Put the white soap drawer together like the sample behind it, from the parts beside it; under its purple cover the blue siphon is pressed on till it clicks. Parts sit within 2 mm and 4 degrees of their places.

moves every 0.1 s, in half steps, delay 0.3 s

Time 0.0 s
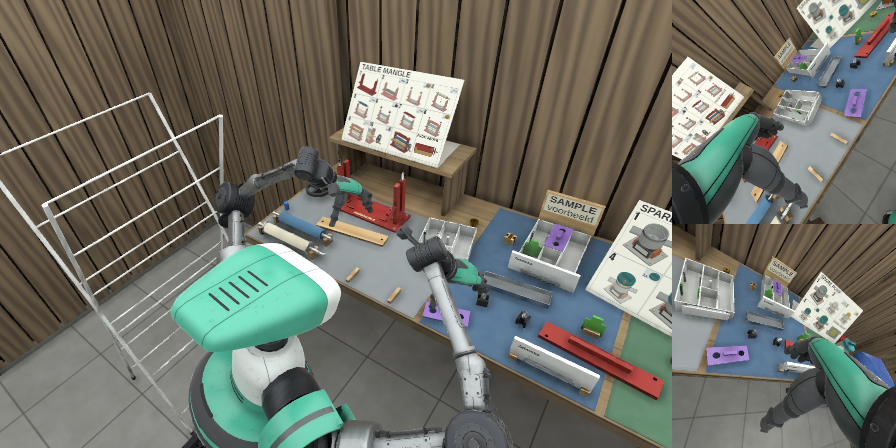C539 R555692418501600500588499548096t515488623i521606624m504606625r487607622l472604602e544676326 L498678479500600500412499452096t515512623i521394624m504394625r487393622l472396602e414676502

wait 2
Li501500500r500511501l500502501
Li502500500m501500500r500542494l502524507
Li502500500m502500500r502563467l506554496
Lr503549448l507560468
Ll505537455
Ll501510466
hold
Li500502501r500499495l500499494
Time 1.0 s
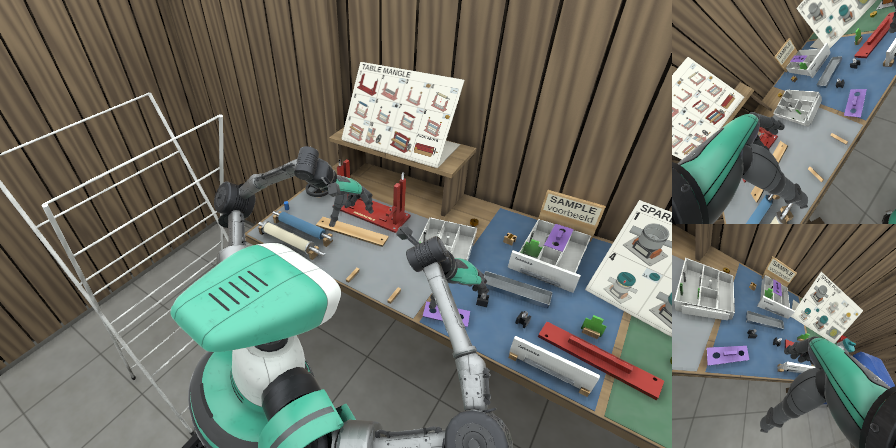C539 R555692418501600500588499548096t515488623i521606624m504606625r487607622l472604602e544676326 L498678479500600500412499452096t515512623i523394624m506394625r489458589l477452596e414676502

R497500494500496500500t500506501i500494501m500494500r500494500l500496502 L498502507500496500500t500494501i500509501m500506500
R495500486500490500500t500511501i500489501m500488500r500488500l500491504 L495506521500490500500t500489501i500514501m500512500r500500497
R491498475500484500500t500511501i500488501m500488500r500488500 L489514539500484500500t500488501i501512500m500512500
R491498465500476500500t500512500i500488500m500488500r500488500 L487520555500476500500t500487500i501510500m500512500
R485500457500468500500t500512500i500489500m500488500r500488500l501495503 L483524568500468500500t500488500i500511500m500512500
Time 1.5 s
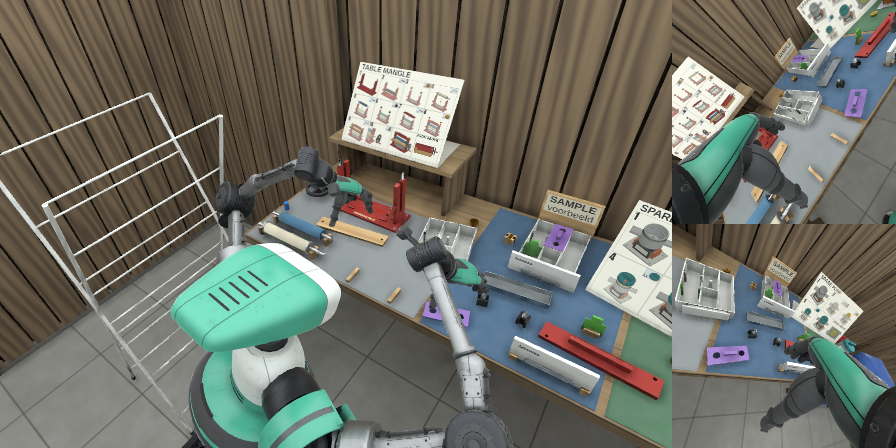C539 R555692417501600500587499548096t515490624i521604625m504605625r487605622l472603603e544676326 L498678480500600500413500451096t515511623i523398625m506395625r490459567l478461560e413676502

R484500450500464500500t500512500i500490500m500488500r500488500l501490503 L481526578500464500500t500487500i500511500m500512500
R483498448500464500500t500512500i500489500m500488500r500488500l500485502 L478528584500464500500t500488500i500511500m500512500
R483498448499464501500t500501500i500500499m500500499r500495500l500490501 L477530582503462500500t500490500i500505500m500505500
R484500452499466501500t500509499i500495499m500498499r500496500l500493500 L475530584503462500500t500497500i500504500m500505500
R487500458500470503500t500501500i500497500m500497500r500497500l500498500 L474530582500462500500t500498500m500504500
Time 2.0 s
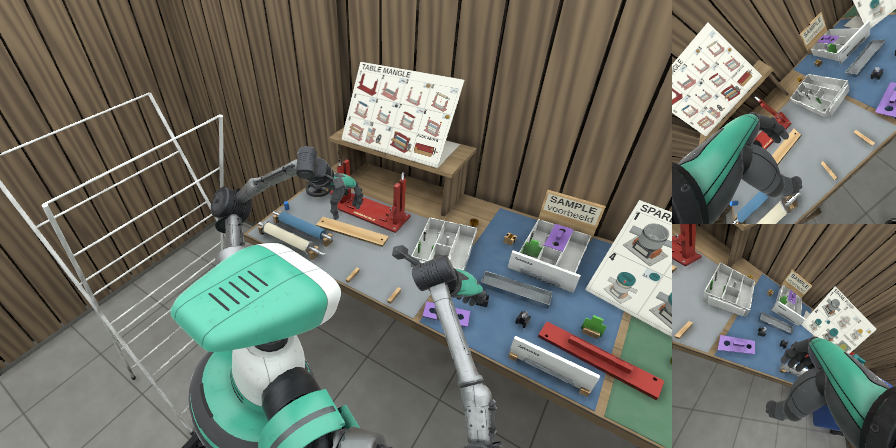C539 R552692408501600500574499568060t515509624i521584626m504584625r488584622l473591608e543681314 L494684495500600499426499432058t515490624i524419626m506416625r490460566l479461560e409682503

R488498465500474503500t500504500i500495501m500496501l500497500 L474530582500462500500t500497499i500504499m500503499
R492498473499480501500t500502500i500497500m500496500 L473530581503462500500t501487497i499508498m500507498r500500497l501499498
R495500483500488500500t501510499i500495500 L471530582503462500500t500498500i500501500m500502500r499500500l500499500
Rt502522495i500489498m500495499 L470530580501462501500t500503501i500497501m500499501r500500501
R499500499t500503500i500498500m500499500 L467530583500462500500l500500501
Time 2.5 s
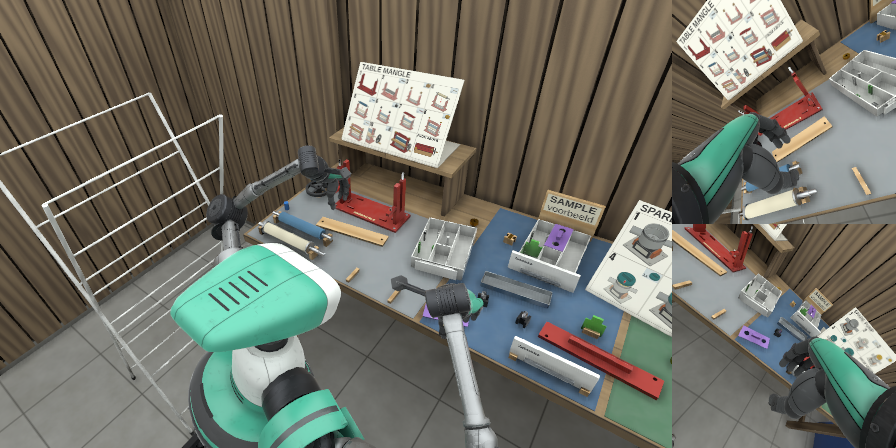C539 R548692396500600500551500586045t515517624i521576625m504577625r488576622l472578609e539687301 L487692517500600499454499411040t515481624i524426625m506425625r490460566l479461560e404689504

Rt499492501i500504500 L463532584500464500500
L458534588503464500500i500499500
L454536589503462500500
L450536588501462499500
L446536586500464500500
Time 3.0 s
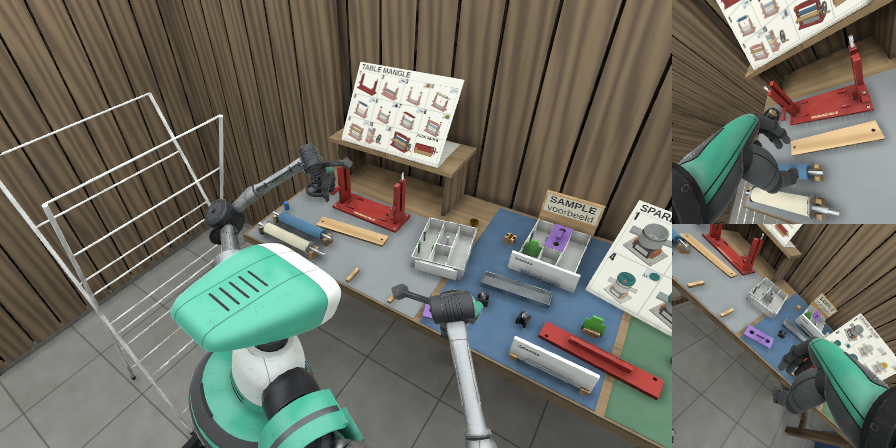C539 R547692394500600500546500589031t516526623i521571625m504574625r488575622l472577609e538688299 L479700539500600499487499401039t515480624i524426626m506426625r490460566l479461560e402693503

L440536583501464501500
L436536581503462500500
L432534577501462499500
L429534574501464499500
L427534571501464501500
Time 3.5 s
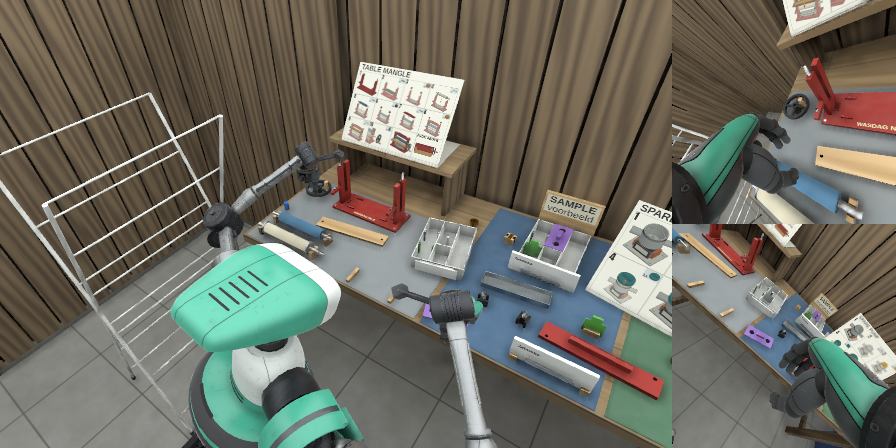C539 R547692394500600500546500589039t515520624i521574625m504574625r488575622l472577609e538688299 L465710562500600499521499402040t515480624i524426626m506426625r490460566l479461560e400696503

L427534571501464501500
L430538568501464499500
L434544564501464499500
L446550554501472501500
L464556538501486501500
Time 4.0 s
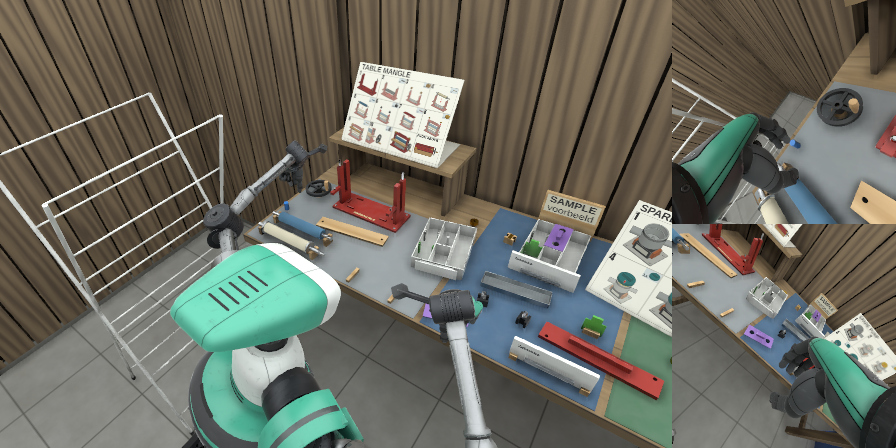C539 R547692394500600500546500589039t515520624i521574625m504574625r488575622l472577609e538688299 L447719580500600499549500413040t515480624i524426626m506426625r490460566l479461560e400697503

L479554521
L492546509501500499500e490502498
L498528504e493498498
L500510500e496496501
Le496500501
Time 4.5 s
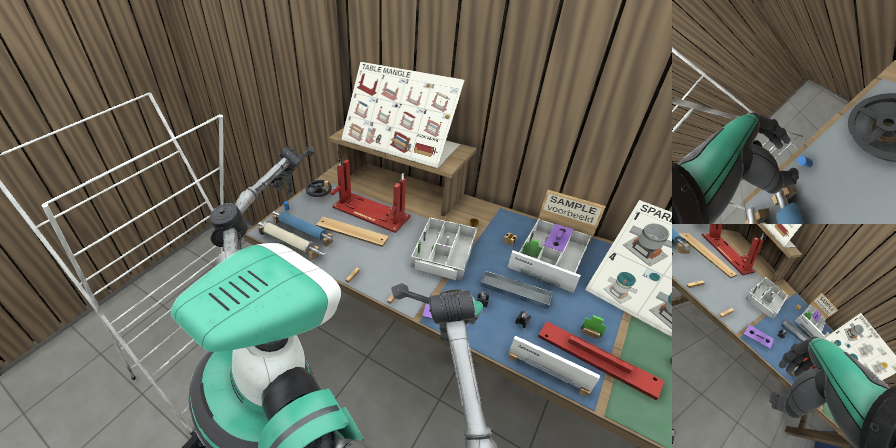C539 R548692394500600500546500589039t515520624i521574625m504574625r488575622l472577609e538688299 L433733593499600499568500427040t515480624i524426626m506426625r490460566l479461560e403698504

hold
hold
hold
hold
L499514499t500497500i500504500m500503500
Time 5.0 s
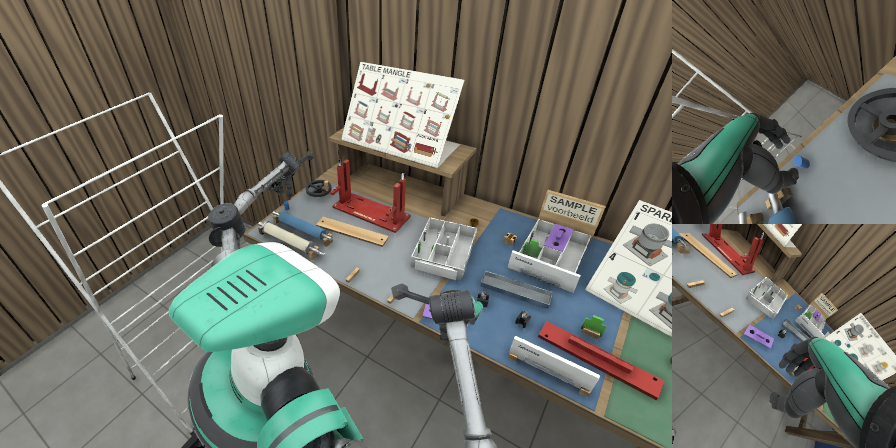C539 R547692394500600500546500589039t515520624i521574625m504574625r488575622l472577609e537688299 L432737594500600500568500426040t515480624i524426626m506426625r490460566l479461560e402698504

L497530497t500495499i500503499m500502499r500500499
L497544497t501485497i499508499m500507498r500500498l500500498
L497548497t500498500i500502500m500501500r499500500l500501500
L497542497t500490498i500506499m500505499r500500499l500500499
L499530499t499506501i501498500m500498501r500500501l500500501
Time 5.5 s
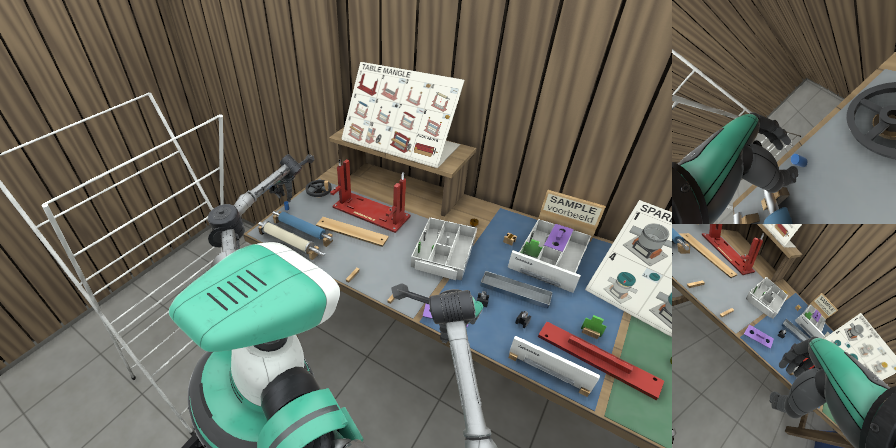C539 R547692394500600500546500589039t515520624i521574625m504574625r488575622l472577609e537687299 L432741594500600500568500426033t515476624i524429625m506428625r490460566l479461559e402699504

L500514500t499506501
L500504500i500496501
Lt500503501
hold
hold
